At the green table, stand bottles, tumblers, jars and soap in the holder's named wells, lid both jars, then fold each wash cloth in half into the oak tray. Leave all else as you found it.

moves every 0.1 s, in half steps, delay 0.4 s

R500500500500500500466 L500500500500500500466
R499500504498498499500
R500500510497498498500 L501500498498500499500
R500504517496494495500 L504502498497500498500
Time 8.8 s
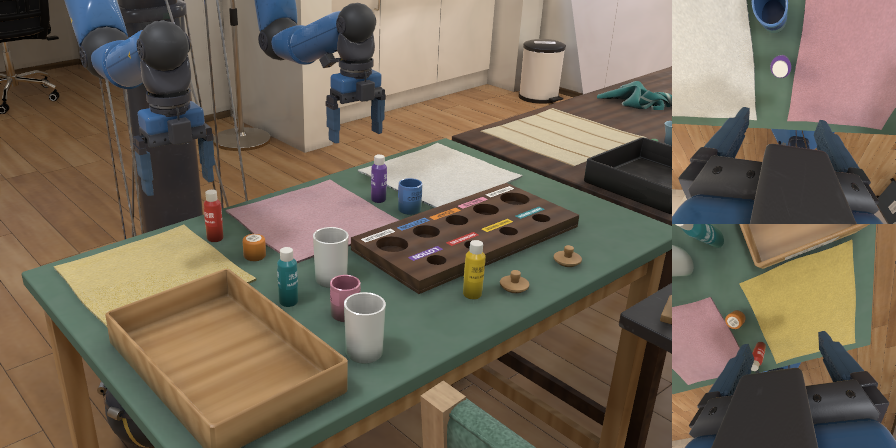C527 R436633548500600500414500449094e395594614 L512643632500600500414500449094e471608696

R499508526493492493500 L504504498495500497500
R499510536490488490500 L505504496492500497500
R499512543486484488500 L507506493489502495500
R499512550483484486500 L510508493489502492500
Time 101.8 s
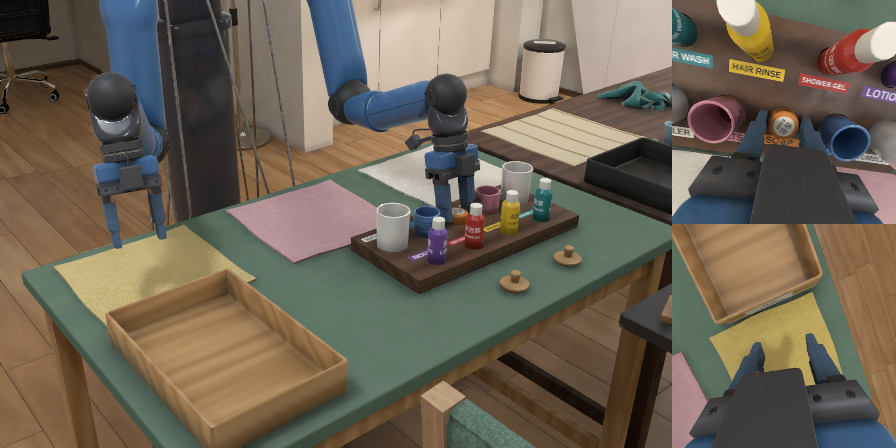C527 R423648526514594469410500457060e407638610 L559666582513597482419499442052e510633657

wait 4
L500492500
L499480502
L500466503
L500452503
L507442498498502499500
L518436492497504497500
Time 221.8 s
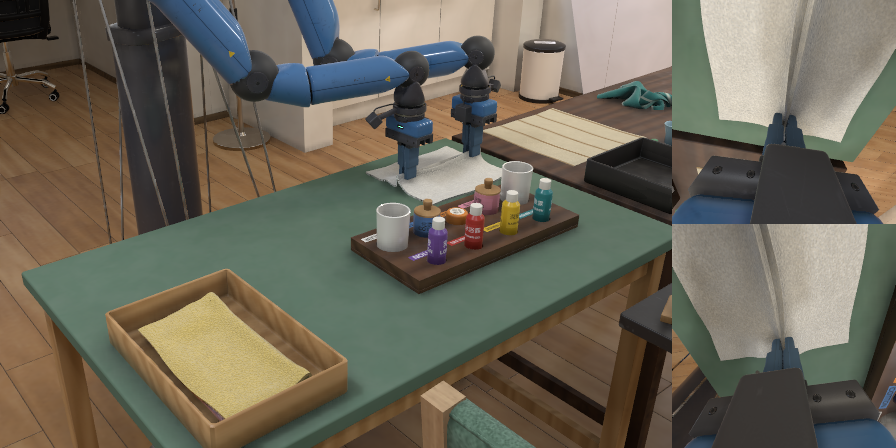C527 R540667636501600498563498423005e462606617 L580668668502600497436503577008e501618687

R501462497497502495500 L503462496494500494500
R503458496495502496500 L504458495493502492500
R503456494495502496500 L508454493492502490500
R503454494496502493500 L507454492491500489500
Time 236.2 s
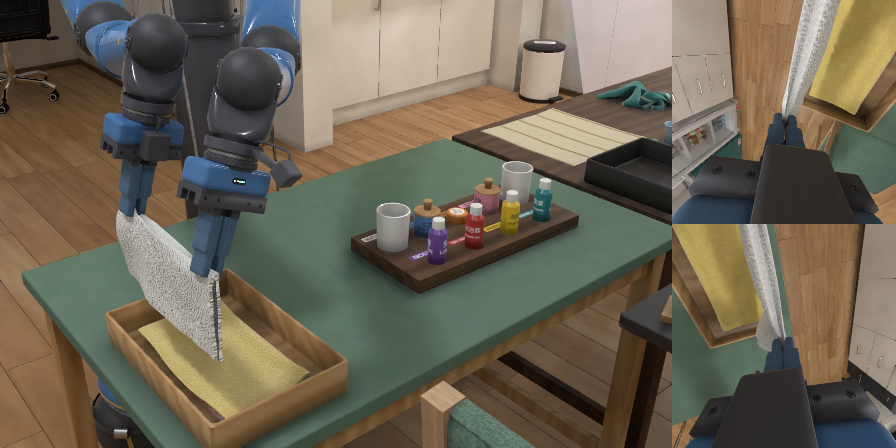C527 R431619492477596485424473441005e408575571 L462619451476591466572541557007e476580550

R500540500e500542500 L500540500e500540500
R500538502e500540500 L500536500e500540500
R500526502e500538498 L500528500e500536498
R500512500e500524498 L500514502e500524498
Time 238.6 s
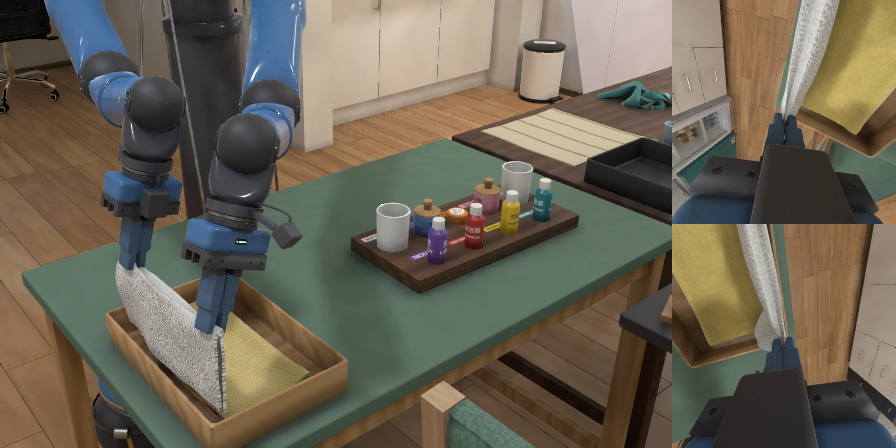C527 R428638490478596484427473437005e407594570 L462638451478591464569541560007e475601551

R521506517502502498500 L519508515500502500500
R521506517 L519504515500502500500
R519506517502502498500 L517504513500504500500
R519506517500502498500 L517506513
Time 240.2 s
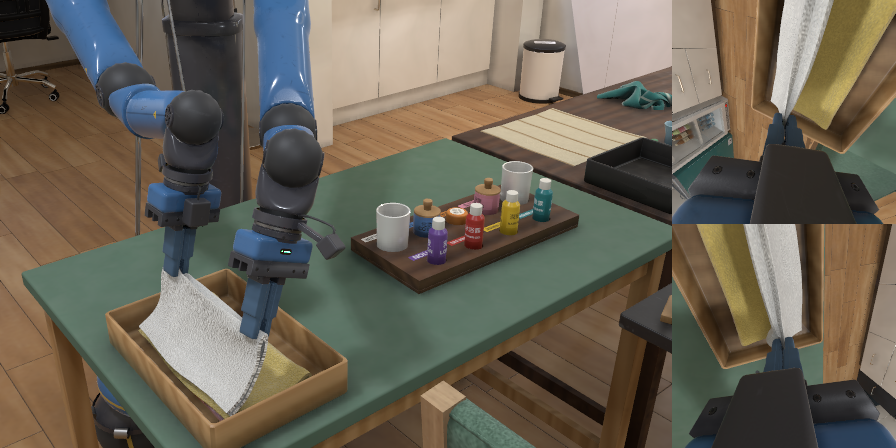C527 R442646500482597485425476438005e412601576 L474646460477591465570541559007e482614558

R515514513500502498500 L515514511500502500500
R517516513 L515514511
R517516513500502498500 L515516511
R517516513500502496500 L515518511500502498500
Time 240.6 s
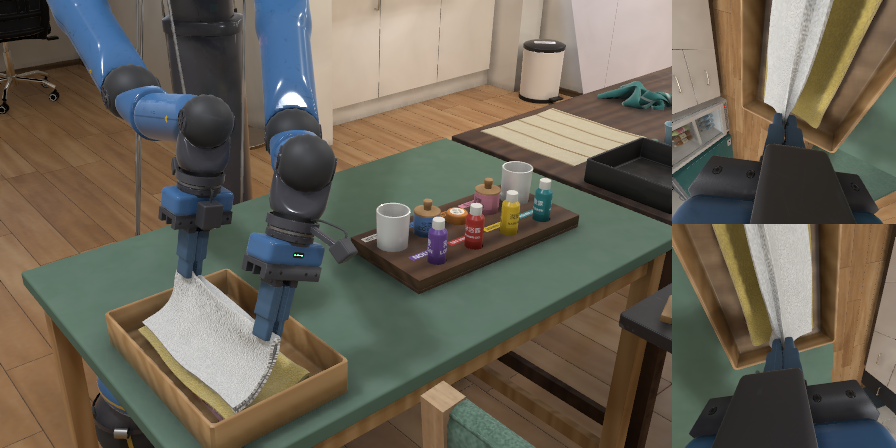C527 R447649503483597486424478439005e414602578 L479650463476591465571541558007e484617560

R515516513 L515518511
R513518511 L512518509498502500500
R513518511498500498500 L512518509
R515518511 L512518509500502500500
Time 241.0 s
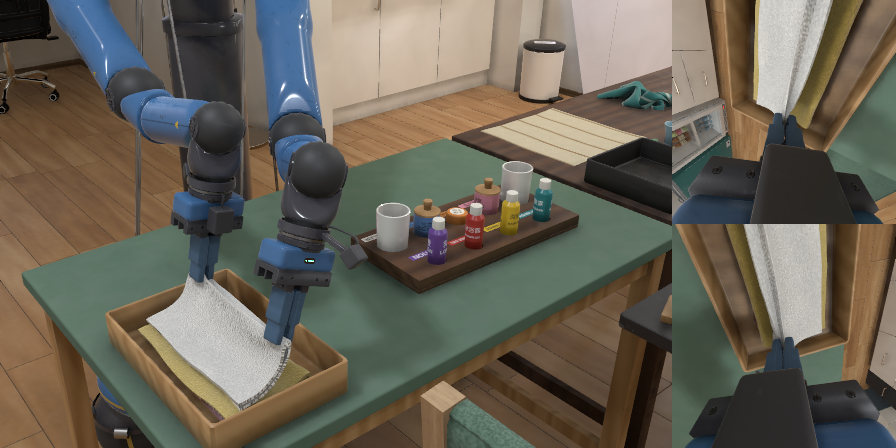C527 R450653506484598486423478440005e415604580 L482653465476591466571541558007e485619562

R512518509 L510516508
R506514508 L506514506
R504510504 L504512504
R502506502 L502506502
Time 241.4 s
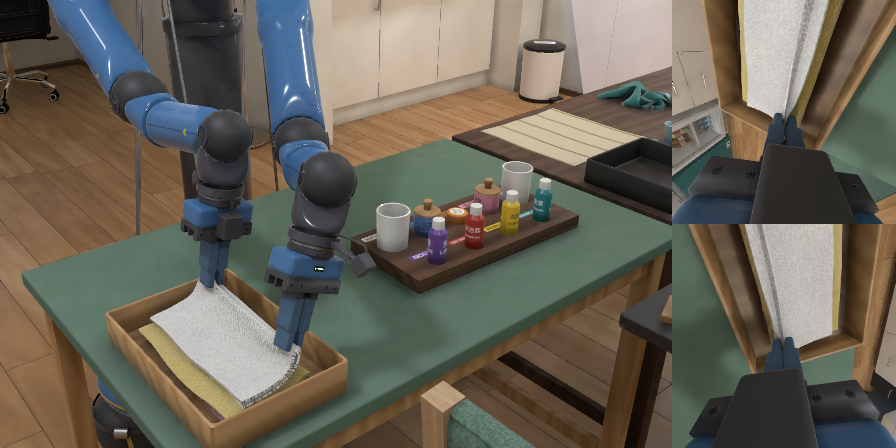C527 R453656508485598486423479440005e416606582 L484657467476591465572541556007e487622565

hold
hold
hold
hold
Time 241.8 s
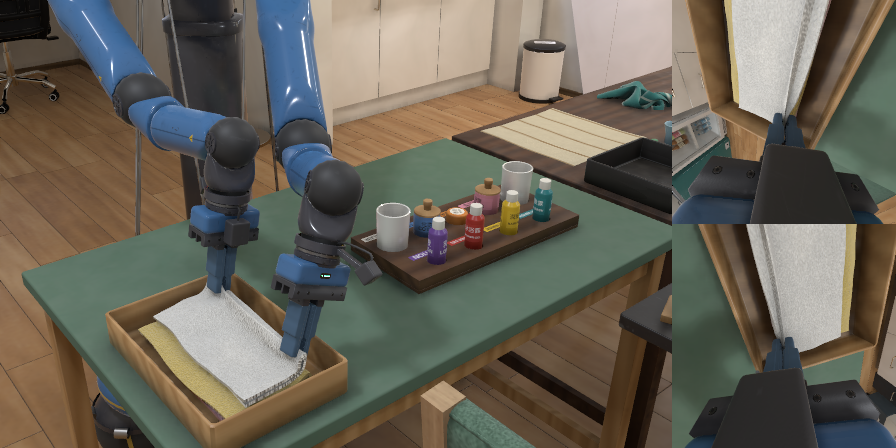C527 R455660510486598485423479440005e416607583 L487661469475591466572541556007e487623566

hold
R498498502
hold
R498500500
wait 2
R500498502500500500525 L500498500500500500523
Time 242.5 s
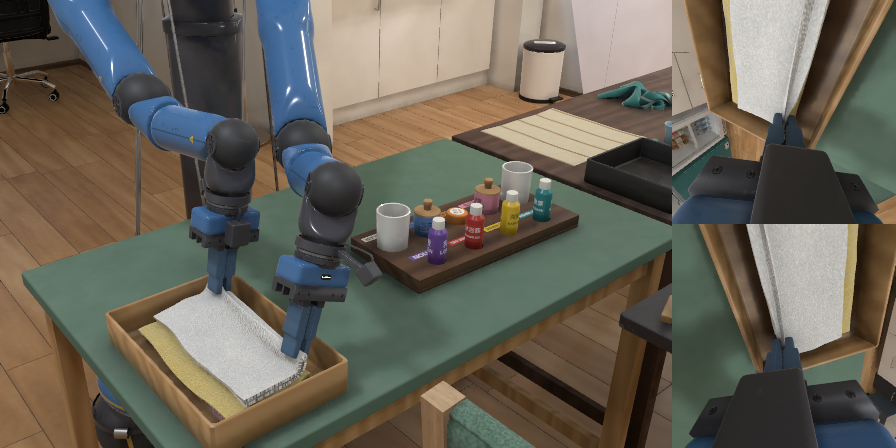C527 R455661510486598485423479440005e416607583 L487661469475591466572541556007e487623566

hold
hold
L500500500
hold
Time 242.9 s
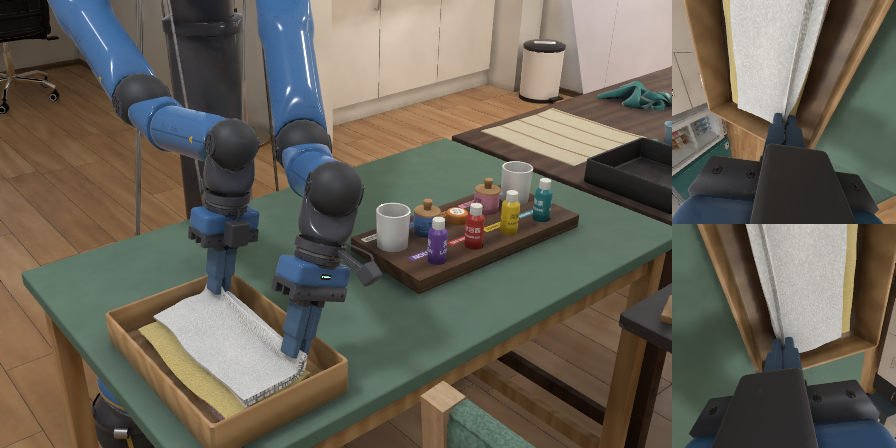C527 R455661510486598485423479440005e416607583 L487661469475591466572541556007e487623566

hold
hold
hold
R502494502 L500494502
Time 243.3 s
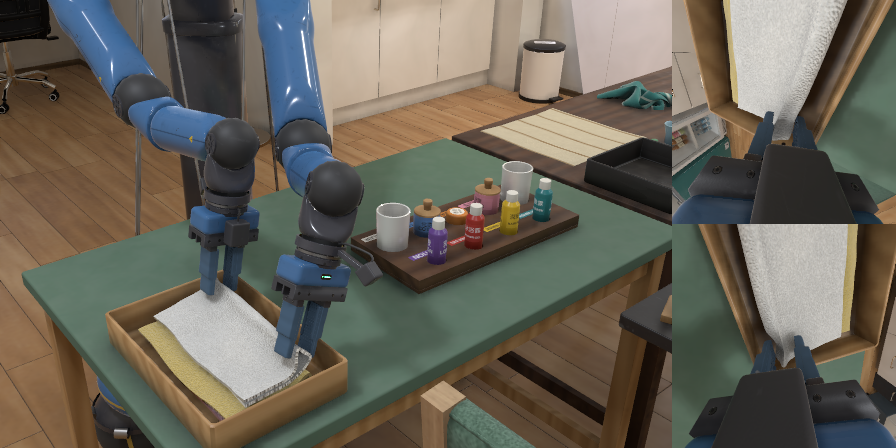C527 R455661510486598485423479440030e416607583 L487661469475591466572541556030e487623566

R504490504 L502488504
R506488506 L506486504
R506488506 L506486506
R508490508 L506486506
R510492510 L508490508
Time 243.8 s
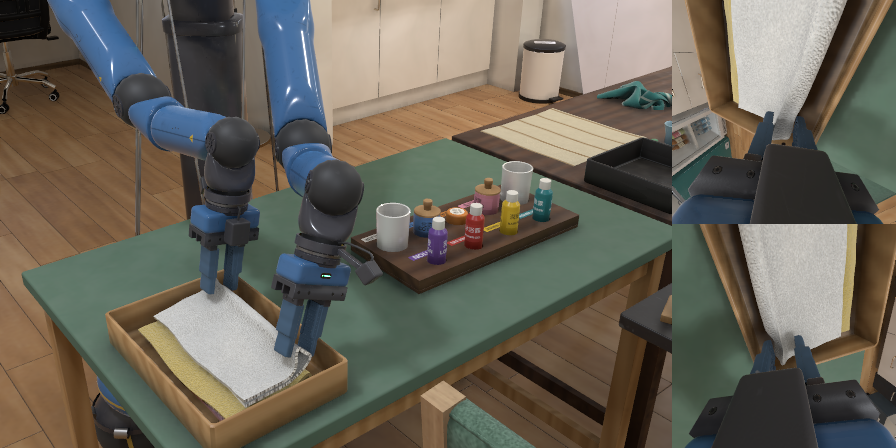C527 R456660510486598485423479440030e416607583 L487660469475591466572541556030e487623566

R512494509 L510492510
R514494509 L512492509
R512492509 L512492509
R508488510 L510492510
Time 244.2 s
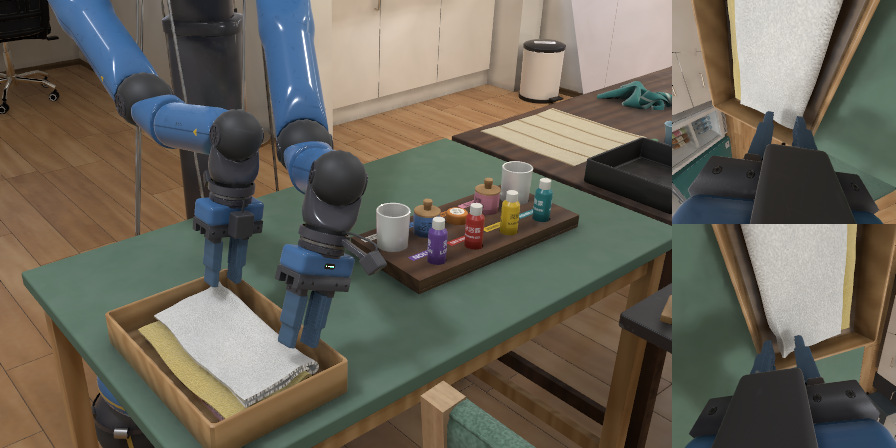C527 R457658512486598485423479440030e417607584 L488657470476591466572541556030e488623566

R506478506 L508484508
R504470504 L508476506
R504466504 L506468504
R504466504 L504466504
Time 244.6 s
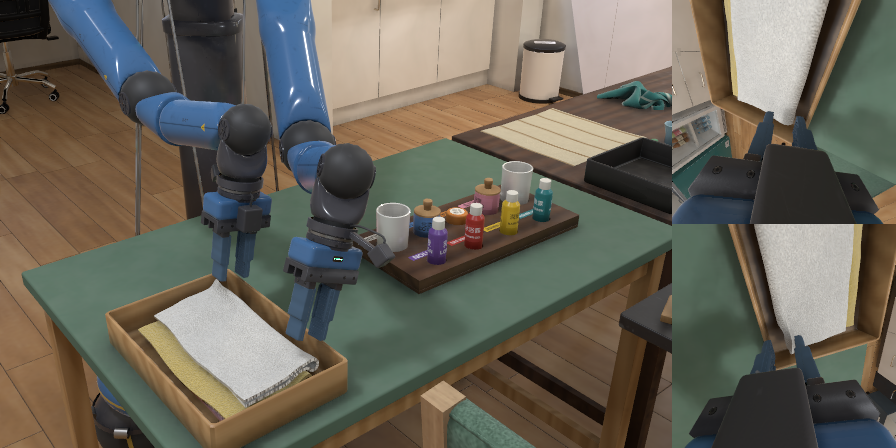C527 R460656513486598485423479440030e419607585 L491656472475591466572541556030e489624567

R504472504 L504472504
R502482502 L502480502
hold
R500498500
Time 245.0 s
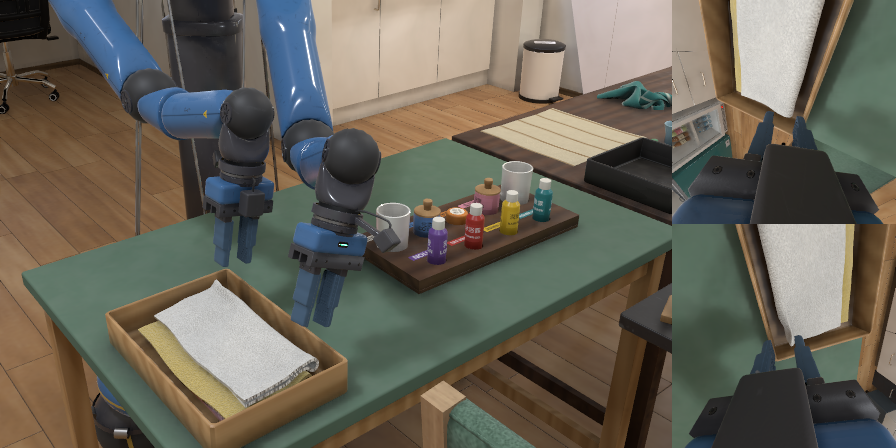C527 R461649515486598485423479440030e420606585 L492650473475591466572541556030e490624567

hold
hold
R500498502 L500498502
R500492502e500494500 L500492502e500494502
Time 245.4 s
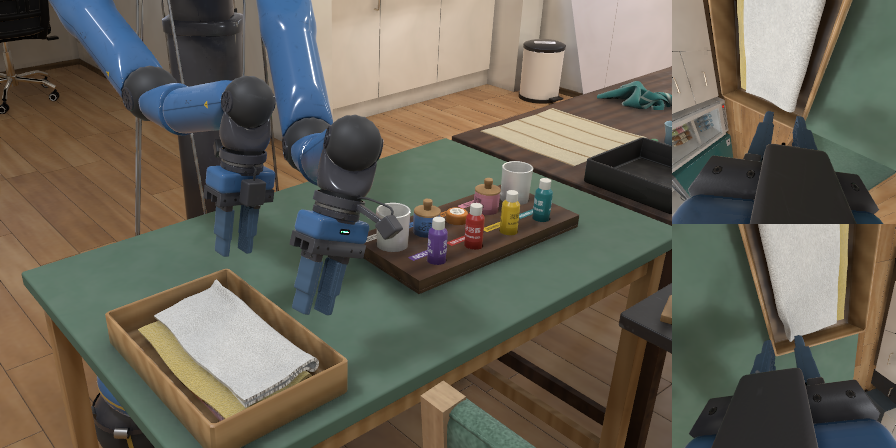C527 R462646515486598485423479440030e420605584 L493647474475591466572541556030e491623566

R500482500e500482500 L500480500e500482500
R500468500e500468500 L500468500e500470500
R498456500e500462500 L500458500e500462500
R500450502e500458500 L500450500e500458498
R500454502e500458500 L500452502e500458498
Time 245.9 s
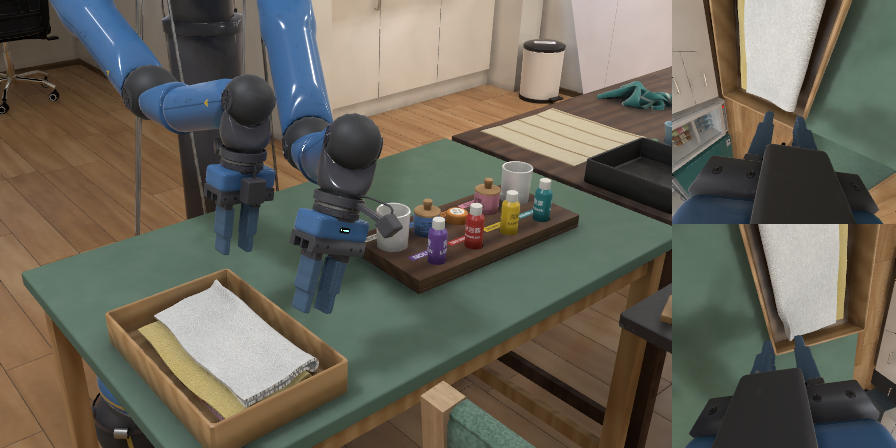C527 R462646515486598485423479440030e420604585 L493646474475591466572541556030e491622566

R500458500e500458500 L500458502e500460500
R500460500e500460500 L500460500e500462500
R500464500e500464500 L500464500e500464500
R500466500e500466500 L500466500e500464502
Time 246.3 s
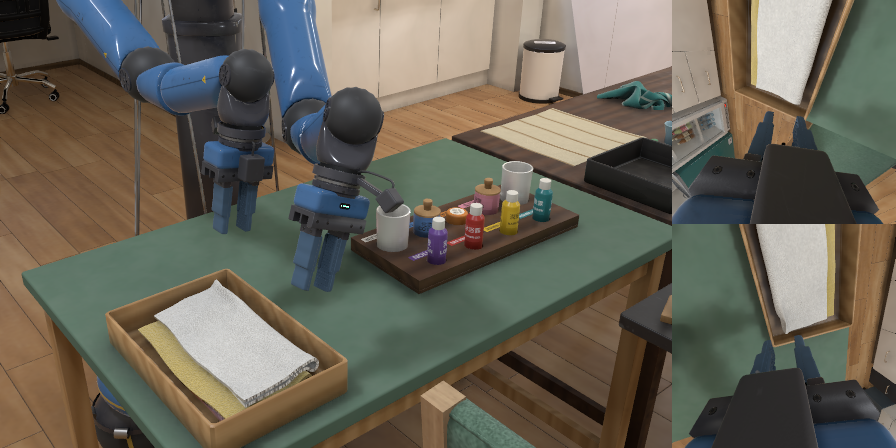C527 R462635515486598485423479440030e420596584 L493636474475591466572541556030e491614566

R498464502e500464500 L500464500e500464502
R498462502e500462500 L498460500e500462500
R500462500e500462500 L498460502e500462502
R500460500e500460500 L500460502e500462500
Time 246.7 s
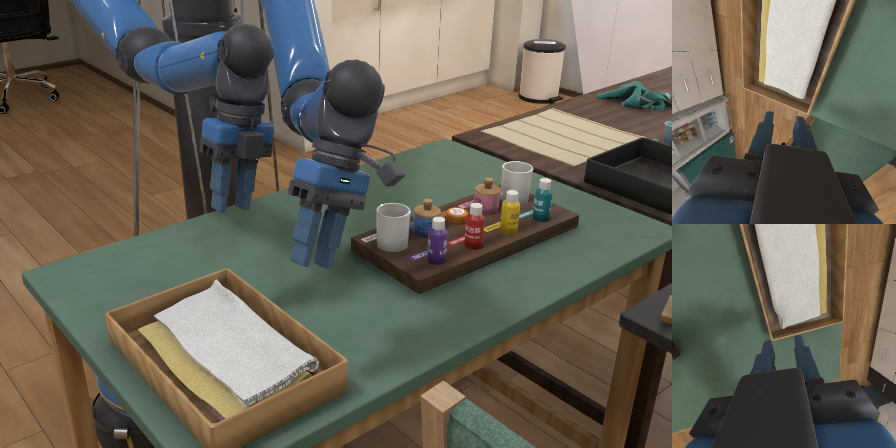C527 R462627515486598485423479440030e420587584 L493627474475591466572541556030e491605566

R500462500e500462500 L500462500e500462500
R500462500e500462500 L500462500e500462500
R500464502e500462500 L500464500e500464502
R500470502e498464502 L500470500e498464504
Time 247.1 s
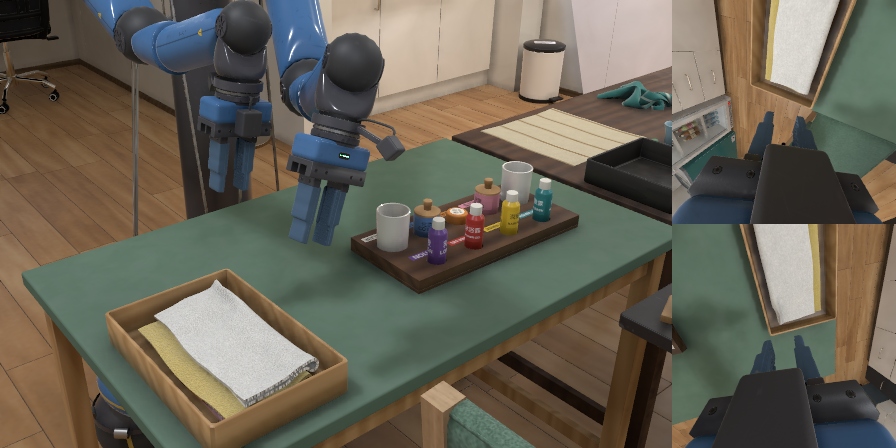C527 R462618515486598485423479440030e420579584 L493619474475591466572541556030e491597566

R500482502e498474502 L500482500e498474504
hold
hold
R500498498
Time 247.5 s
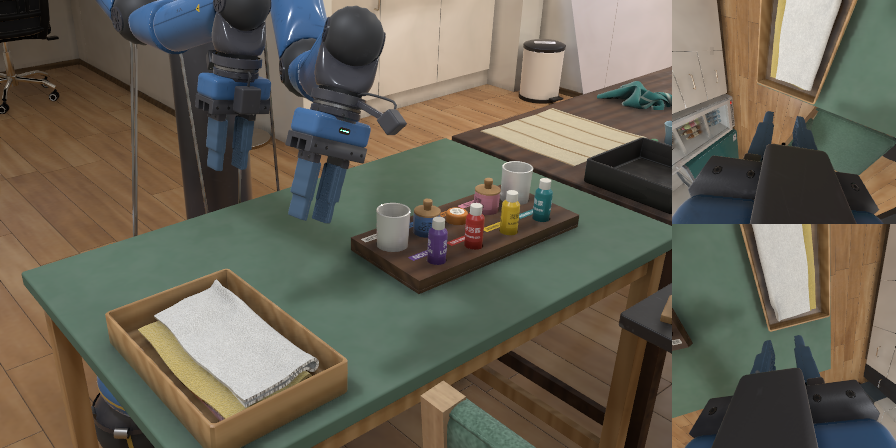C527 R462610515486598485423479440030e420570584 L493611474475591466572541556030e491588566

hold
hold
R494498502498500500540 L498498506498500500540
R486498505498500498540 L498498508498500500540
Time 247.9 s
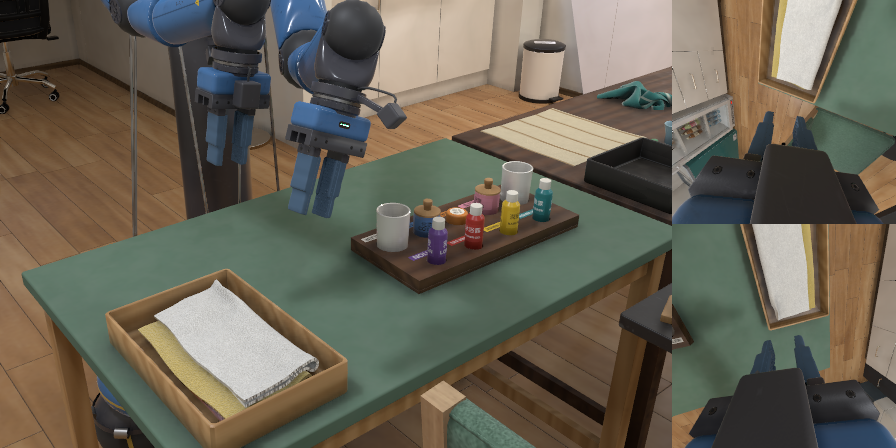C527 R462609515486598485423479440030e420567585 L493610474475591466572541556030e491585566

R476500507496500498540 L499498512498500500540
R466500509494500498540 L499496516498500500540
R456502512492500498540 L497498524498500500540
R448502512492500498500 L495500528496500500540
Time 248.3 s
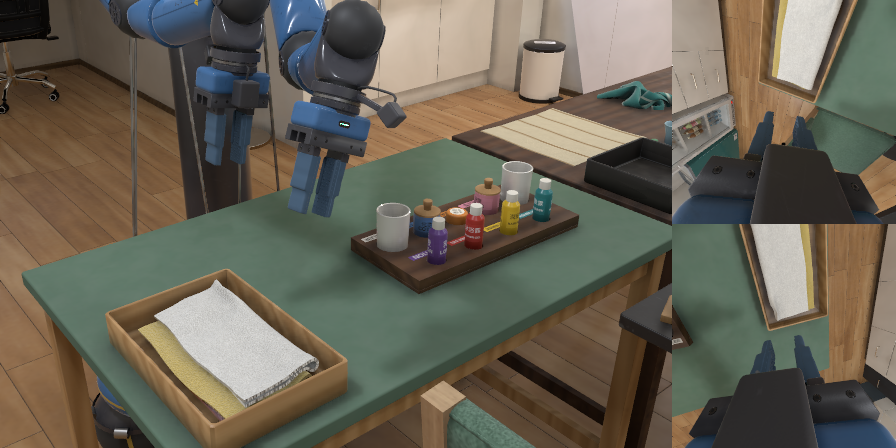C527 R461609515486598484423479440033e420568585 L493610474475590465572541556030e491586567

R441502515490498498500 L495498530494500500527
R435500517490498496500 L495498532494500500500
R431502517488500497500 L496498536496500500500
R427502517488500497500 L496500538496500502500
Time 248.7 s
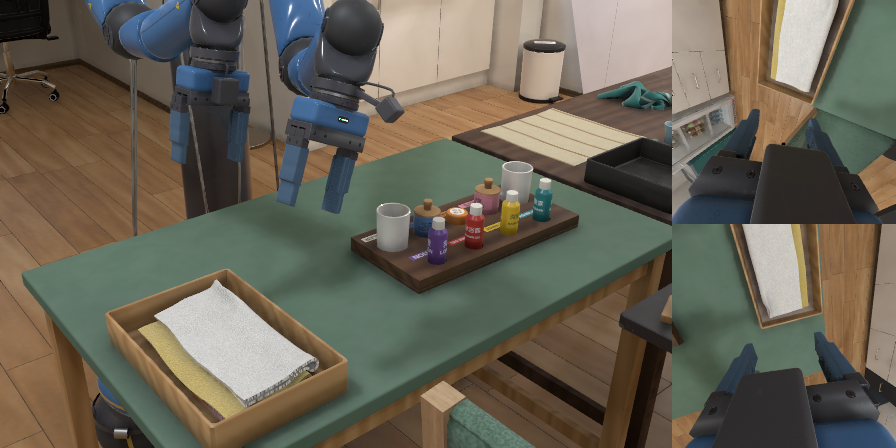C527 R453609517488597479422477441090e415578588 L492609478475590464572542555071e490589570

R425502517488498497500 L496500538494500502500
R425502517486498497500 L496498538494500500500
R427502519486500497500 L496498538494500500500
R427502519488500497500 L496498538494502500500
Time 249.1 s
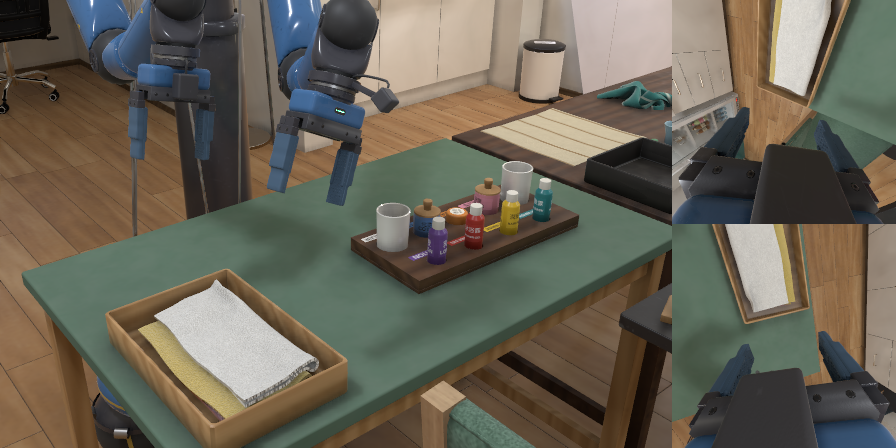C527 R440609520490595471422475442094e405591595 L492609485475588460572544554094e489595576

R429502517490498498500 L496500538496502500500
R435500515490498498500 L495500534496500502500
R441500515490500496500 L497498530496500502500
R447502514490500496500 L497498526496500500500
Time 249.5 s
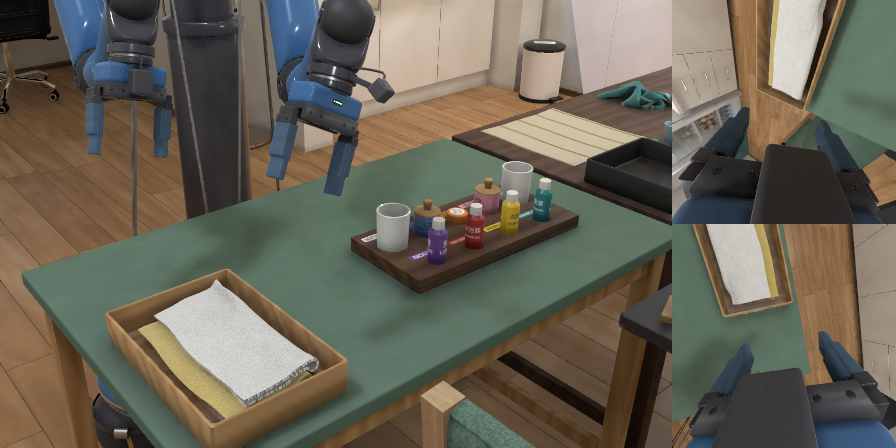C527 R421610525495592460422471445094e394601604 L491609494475586455571548551094e488601584

R454502510492500498500 L497500524496500500500
R464500510494500498500 L499500520
R474500507 L499500512498500500500
R484500503496500500500 L498500508
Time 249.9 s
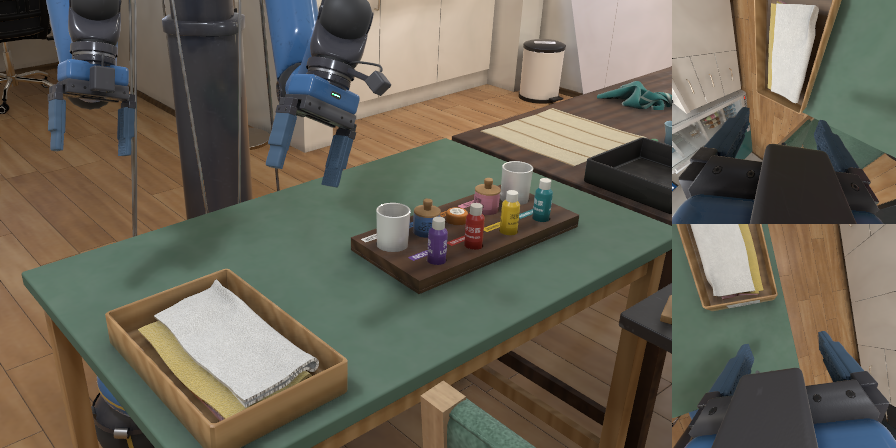C527 R407610529497588453422469446094e385608612 L490609502474584453571550549094e488605591

R492500500
hold
hold
hold
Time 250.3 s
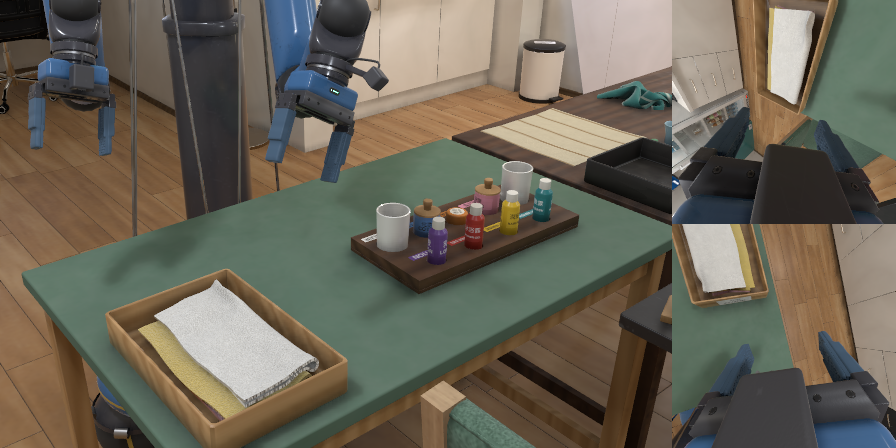C527 R400610530499586449422468447094e380611617 L489609506474583451571551548094e487608596

hold
hold
hold
hold
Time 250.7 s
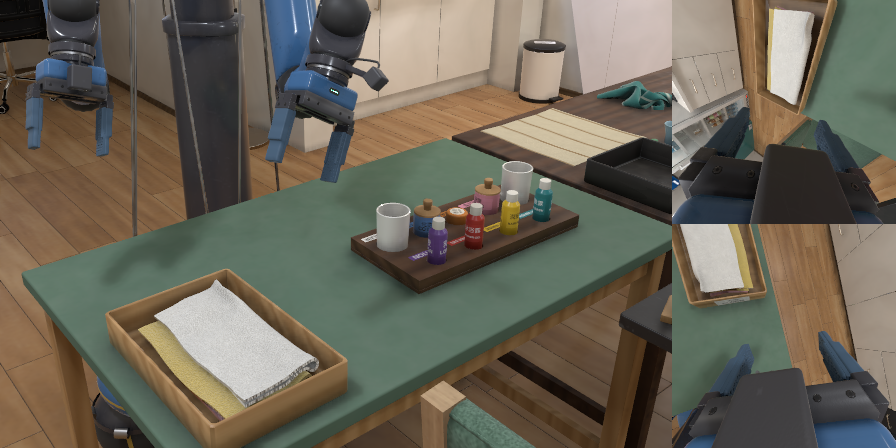C527 R399610530498586449422467448094e379611618 L489609506474583451571551548094e487608596

hold
hold
hold
hold
